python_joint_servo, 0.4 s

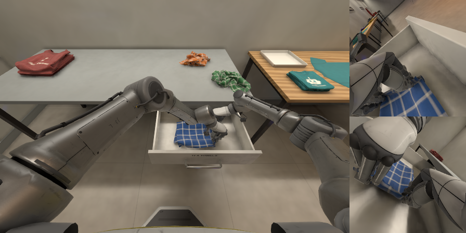R joints 49 46 -58 64 120 -58 -81, 667 -248 680, 2 20 -98, 9 98 20, 0, tips 17 39 135, 25 54 136, 6 54 136, -12 52 131. L joints 89 -4 -134 57 10 16 93, 546 -248 681, 0 5 -100, 1 100 5, 0, tips 16 -38 135, 24 -52 135, 6 -54 135, -11 -51 132. Torso joints 669. Base. Head 0 49. Camera 135 -3 1365, 66 0 -75, 0 -100 0
right.servo_j([0.857, 0.804, -1.013, 1.123, 2.100, -1.006, -1.422])
right.gripper.move(0.000)
right.move_thumb(0.017, 0.039, 0.135)
right.move_index(0.025, 0.054, 0.136)
right.move_middle(0.006, 0.054, 0.136)
right.move_ring(-0.012, 0.052, 0.131)
left.servo_j([1.551, -0.065, -2.331, 0.994, 0.179, 0.286, 1.626])
left.gripper.move(0.000)
left.move_thumb(0.016, -0.038, 0.135)
left.move_index(0.024, -0.052, 0.135)
left.move_middle(0.006, -0.054, 0.135)
left.move_ring(-0.011, -0.051, 0.132)
torso.move(0.669)
base.move(0.000, 0.000, 0.000)
head.move(-0.001, 0.849)

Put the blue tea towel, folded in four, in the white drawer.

right.servo_j([0.860, 0.801, -1.014, 1.120, 2.099, -1.006, -1.420])
right.move_thumb(0.018, 0.059, 0.128)
right.move_index(0.022, 0.041, 0.130)
right.move_middle(0.006, 0.047, 0.133)
left.servo_j([1.552, -0.060, -2.330, 1.000, 0.177, 0.284, 1.625])
left.move_thumb(0.018, -0.059, 0.127)
left.move_index(0.022, -0.044, 0.131)
left.move_middle(0.006, -0.048, 0.133)
left.move_ring(-0.011, -0.052, 0.132)
head.move(0.000, 0.849)
